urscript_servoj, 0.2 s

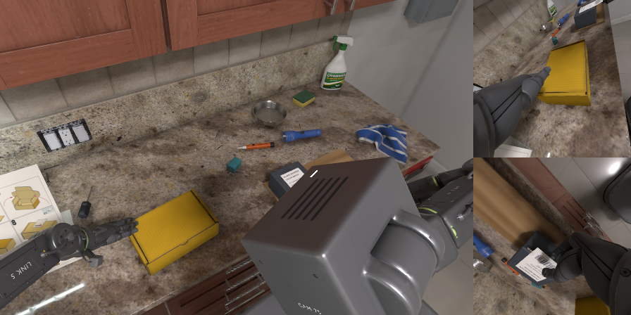R joints 35 101 -88 138 -19 -42 -72, 372 -390 94, 100 -7 -7, -7 1 -100, 7, tips 12 25 104, 13 53 105, 5 37 63, -8 34 55, -18 33 50. L joints 114 48 -140 103 -48 26 150, 497 180 118, -17 -7 -98, -61 79 4, 24, tips 46 -88 62, 22 -119 84, 4 -129 86, -14 -119 85, -33 -102 74. Torso joints 836. Base. Camera 42 165 868, 55 -42 -73, -57 -82 4
servoj([0.6048, 1.7558, -1.5403, 2.4033, -0.3359, -0.7333, -1.2514]) # right
rq_move(233) # right
set_thumb([0.012, 0.025, 0.104]) # right
set_index([0.013, 0.053, 0.105]) # right
set_middle([0.005, 0.037, 0.063]) # right
set_ring([-0.008, 0.034, 0.055]) # right
set_little([-0.018, 0.033, 0.050]) # right
servoj([1.9956, 0.8448, -2.4504, 1.7917, -0.8421, 0.4541, 2.6230]) # left
rq_move(181) # left
set_thumb([0.046, -0.088, 0.062]) # left
set_index([0.022, -0.119, 0.084]) # left
set_middle([0.004, -0.129, 0.086]) # left
set_ring([-0.014, -0.119, 0.085]) # left
set_little([-0.033, -0.102, 0.074]) # left
set_torso([0.836])
set_base([0.000, 0.000, 0.0000])

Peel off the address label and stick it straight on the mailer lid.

servoj([0.6054, 1.7610, -1.5378, 2.4087, -0.3323, -0.7326, -1.2542]) # right
rq_move(232) # right
set_thumb([0.012, 0.025, 0.105]) # right
set_index([0.012, 0.054, 0.106]) # right
set_ring([-0.008, 0.034, 0.056]) # right
set_little([-0.017, 0.033, 0.050]) # right
servoj([1.9950, 0.8444, -2.4499, 1.7908, -0.8417, 0.4544, 2.6227]) # left
rq_move(180) # left
set_index([0.022, -0.121, 0.081]) # left
set_ring([-0.014, -0.122, 0.082]) # left
set_little([-0.033, -0.103, 0.072]) # left
set_base([0.000, 0.000, -0.0002])
